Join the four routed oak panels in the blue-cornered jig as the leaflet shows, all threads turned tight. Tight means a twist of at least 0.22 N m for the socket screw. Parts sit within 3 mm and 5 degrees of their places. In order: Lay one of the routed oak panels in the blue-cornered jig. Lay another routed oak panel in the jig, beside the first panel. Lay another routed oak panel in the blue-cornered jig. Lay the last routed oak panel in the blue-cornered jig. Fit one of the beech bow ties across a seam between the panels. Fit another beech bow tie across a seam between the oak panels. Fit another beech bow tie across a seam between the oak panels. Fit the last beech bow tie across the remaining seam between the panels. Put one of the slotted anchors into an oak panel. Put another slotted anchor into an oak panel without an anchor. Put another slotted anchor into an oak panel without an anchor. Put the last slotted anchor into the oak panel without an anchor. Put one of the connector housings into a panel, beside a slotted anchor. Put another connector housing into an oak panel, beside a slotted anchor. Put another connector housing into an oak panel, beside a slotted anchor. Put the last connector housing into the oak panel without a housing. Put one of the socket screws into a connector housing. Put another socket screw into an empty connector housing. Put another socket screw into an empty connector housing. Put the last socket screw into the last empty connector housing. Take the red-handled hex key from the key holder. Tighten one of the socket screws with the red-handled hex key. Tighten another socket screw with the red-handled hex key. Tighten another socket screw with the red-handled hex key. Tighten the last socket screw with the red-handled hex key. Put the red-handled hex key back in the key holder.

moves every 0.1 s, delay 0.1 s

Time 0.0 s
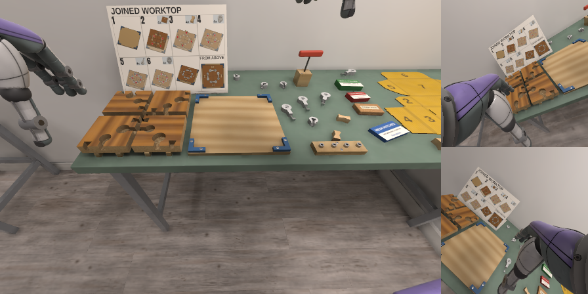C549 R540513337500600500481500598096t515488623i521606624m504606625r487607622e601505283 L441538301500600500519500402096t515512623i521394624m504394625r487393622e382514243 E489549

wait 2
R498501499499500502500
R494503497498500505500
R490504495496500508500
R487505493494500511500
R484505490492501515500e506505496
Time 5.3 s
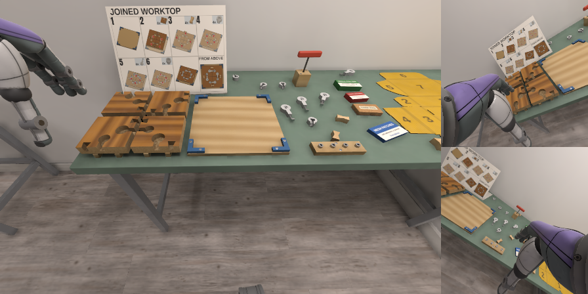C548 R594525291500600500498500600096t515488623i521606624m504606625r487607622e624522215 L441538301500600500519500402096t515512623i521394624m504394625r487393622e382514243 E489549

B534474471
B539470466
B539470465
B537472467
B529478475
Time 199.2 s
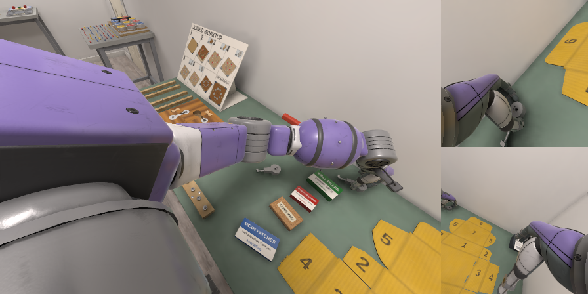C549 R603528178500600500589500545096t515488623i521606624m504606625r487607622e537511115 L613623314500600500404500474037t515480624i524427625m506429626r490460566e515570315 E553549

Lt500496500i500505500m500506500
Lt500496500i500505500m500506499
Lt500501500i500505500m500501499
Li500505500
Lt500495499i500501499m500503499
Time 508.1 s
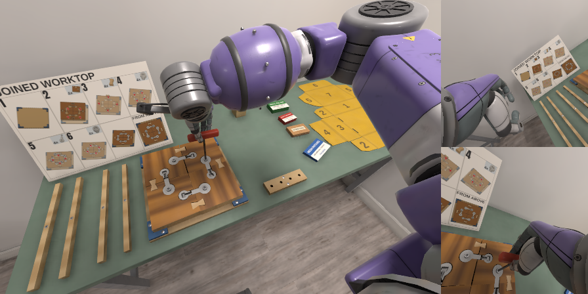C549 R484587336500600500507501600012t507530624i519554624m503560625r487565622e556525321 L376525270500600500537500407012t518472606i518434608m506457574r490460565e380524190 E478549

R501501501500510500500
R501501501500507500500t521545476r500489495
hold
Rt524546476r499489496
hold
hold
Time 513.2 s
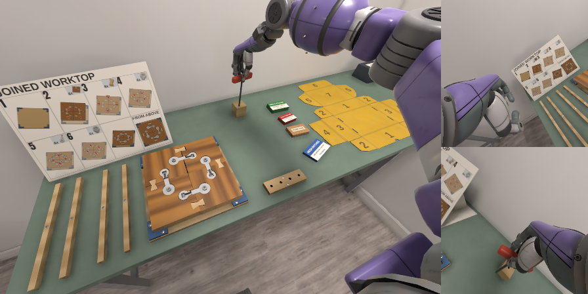C549 R518574399495600495440501580012t516533624i522559626m503560625r488560621e574526317 L376526270500600500537500407012t518472606i518434608m506457574r490460565e380524189 E478549

R499501525
R499502523
R499508516501501500500
R499513508
R501510504
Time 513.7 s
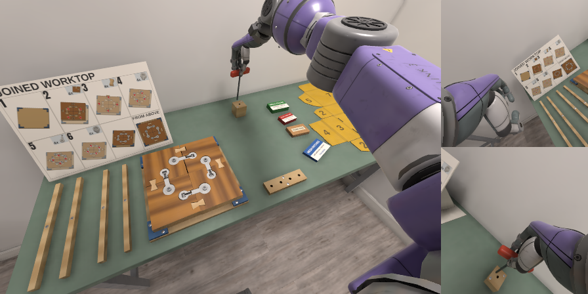C549 R518577410494600495441500581012t515533624i521559626m503560625r488560621e551529322 L376526270500600500537500407012t518472606i518434608m506457574r490460565e380524189 E478549

hold
hold
hold
hold
R501501500501504499500
R502502500502509499500
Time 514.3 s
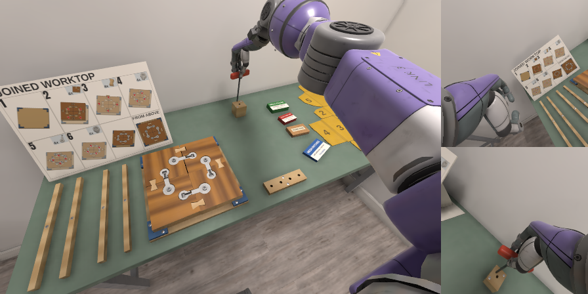C549 R518579411494600496442500581012t515533624i521559626m503560625r488560621e547531322 L376526270500600500537500407012t518472606i518434608m506457574r490460565e380524189 E478549

R504504498503513498500t498539480r501491496e534492496
R504506497504516498500
R503507497503514499500
R501507498502510500500
R500507500
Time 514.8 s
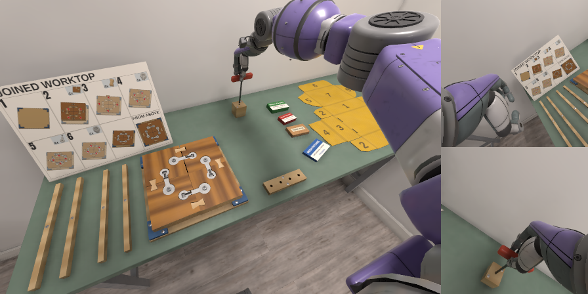C549 R520582410497600502463497593012t515533624i521559626m503560625r488560621e562528321 L376526270500600500537500407012t518472606i518434608m506457574r490460565e380524189 E478549

R500506500
R500504500500500499500
hold
hold
R500500500
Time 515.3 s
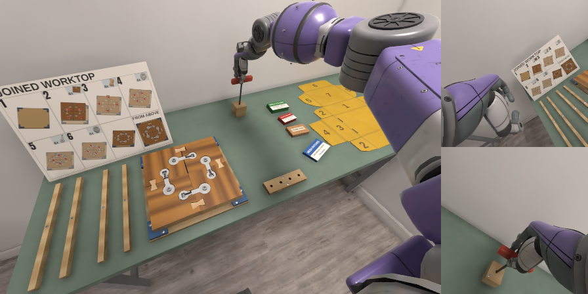C549 R520584410498600503465497594012t515533624i521559626m503560625r488560621e563528320 L376526270500600500537500407012t518472606i518434608m506457574r490460565e380524189 E478549

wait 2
R500506500
R500514500
R500520500
R500520500
R500518500
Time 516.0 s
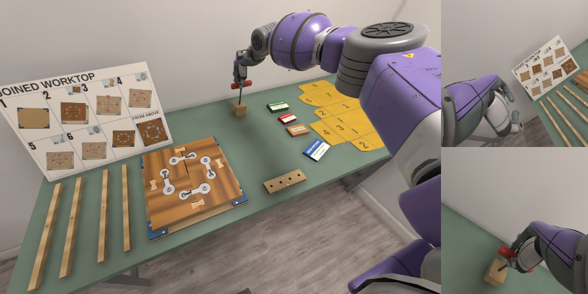C549 R520590410498600503465497594012t515533624i521559626m503560625r488560621e562531320 L376526270500600500537500407012t518472606i518434608m506457574r490460565e380524189 E478549

R500512500
R500506500
Rm501490496r501491495
R500500500
hold
Rt498530488i499481492m501492497r500493497
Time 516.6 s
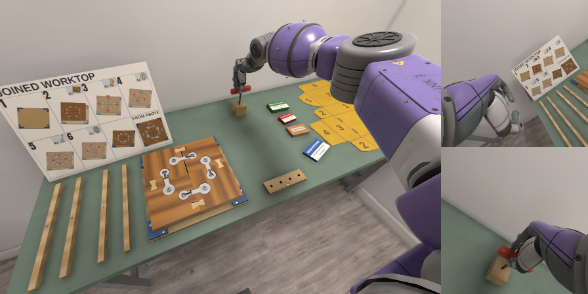C549 R520595410498600503465497594012t515533624i521559626m503560625r488560620e561534321 L376526270500600500537500407012t518472606i518434608m506457574r490460565e380524189 E478549

Rt498511497i500493498m500497499r500498499
R501499500t500500499i499501500m500501500r500501500
Rt500500499i498502500m500502500r500501500
R500499500t500500499i499503500m500502500r500502500
Rt500499500i500502500m500502500r500502500
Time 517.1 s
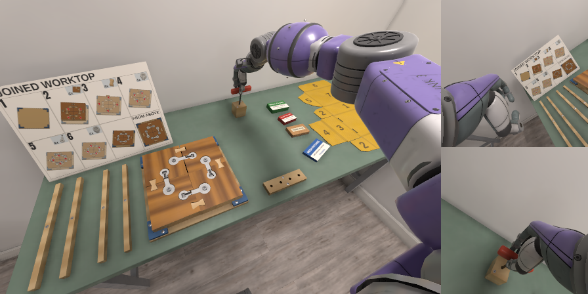C549 R520595410498600503465497594017t516530624i521561626m503561626r488561620e562534321 L376526270500600500537500407012t518472606i518434608m506457574r490460565e380524189 E478549

R500499500t500496500i500506500m500505500r500506500
R500498500t500494500i500508499m500508499r500509501
R500497500i500506499m501505500
R500492500t500498500r500503501
R500485500r500499501
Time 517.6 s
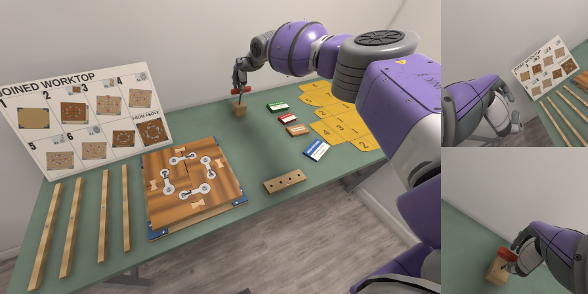C549 R520594410498600503465497594030t516524624i521569625m504569625r488571621e562533321 L376526270500600500537500407012t518472606i518434608m506457574r490460565e380524189 E478549

R500482500e502488500
R500483500e501489500
R500489500i500499500e501493499
hold
hold
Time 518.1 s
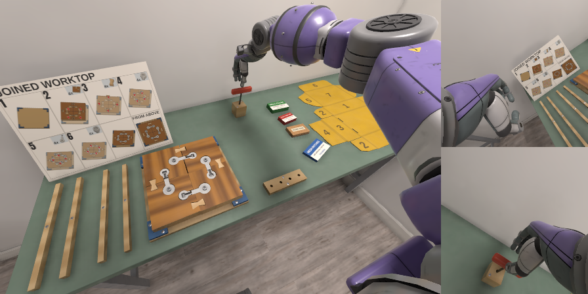C549 R520586411498600503465496594030t515524624i521569625m504569626r488569622e563528320 L376526270500600500537500407012t518472606i518434608m506457574r490460565e380524190 E478549

hold
R499493500t500498500i500503500m500503500r500503500
R499486497t500492500i500509500m500509500r500509500
R499483485500501500500t500490500i500511500m500510500r500510500
R499484471
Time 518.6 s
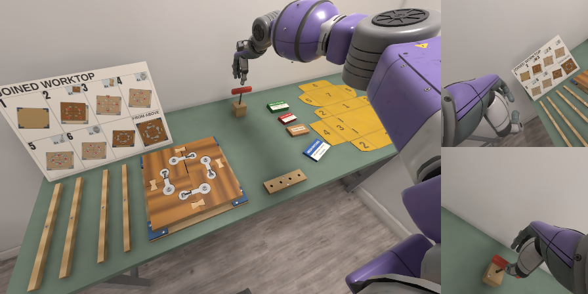C549 R520582409498600503465497594040t515520624i521574625m504574626r488575622e564527320 L376526270500600500537500407012t518472606i518434608m506457574r490460565e380524189 E478549

R499487456499501500500i500503500
R498491447499501500500
R498493442499501499500e537487480
R498493440498501499500e530489482
R497492441e528495482
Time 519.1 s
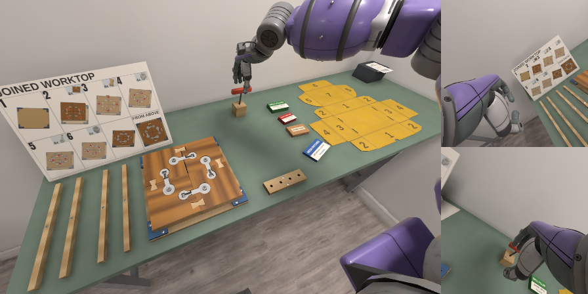C549 R518576383499600503467497595050t515514624i521579625m504579626r488579622e583519312 L376526270500600500537500407012t518472606i518434608m506457574r490460565e380524189 E478549

R497493441498501500500e525497483
R498493442498502499500
R497493442
R497494448498501499500
R498494456
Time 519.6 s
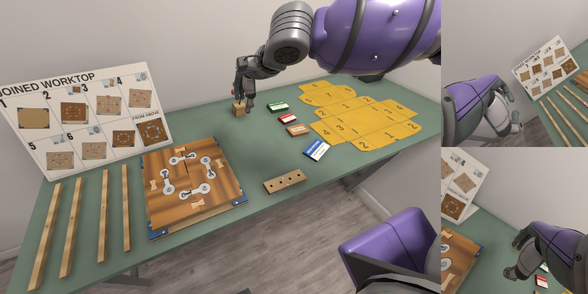C549 R517572352500600501470499595050t515514624i521579625m504579626r488579622e595517303 L376526270500600500537500407012t518472606i518434608m506457574r490460565e380524189 E478549

R499496469
R499498480
R499499491
R500500497
hold
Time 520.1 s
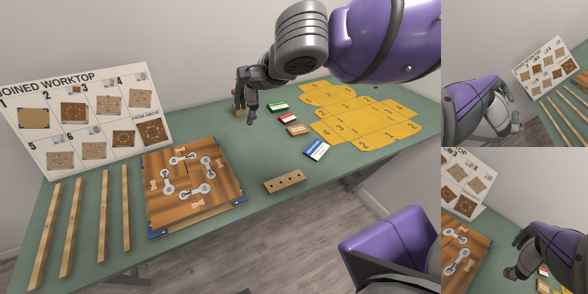C549 R516571339500600500470500595050t515514624i521579625m504579626r488579622e598518300 L376526270500600500537500407012t518472606i518434608m506457574r490460565e380524189 E478549

hold
hold
hold
hold
hold
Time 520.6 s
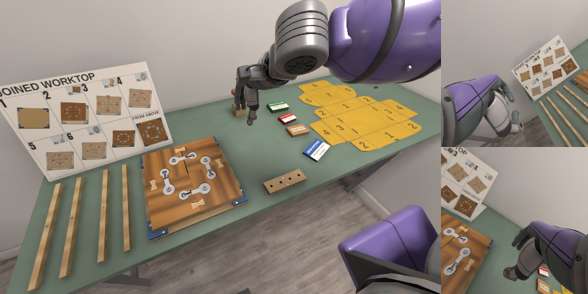C549 R516571339500600500470500595050t515514624i521579625m504579626r488579622e598518300 L376526270500600500537500407012t518472606i518434608m506457574r490460565e380524189 E478549

hold
hold
hold
hold
hold
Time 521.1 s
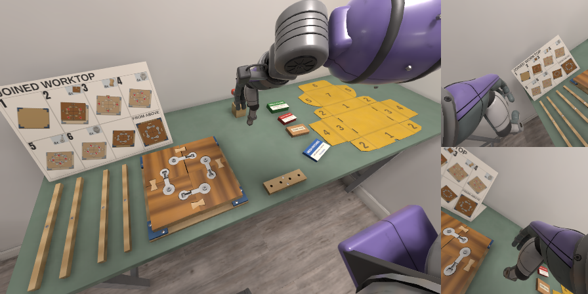C549 R516571339500600500470500595050t515514624i521579625m504579626r488579622e598518300 L376526270500600500537500407012t518472606i518434608m506457574r490460565e380524189 E478549

done
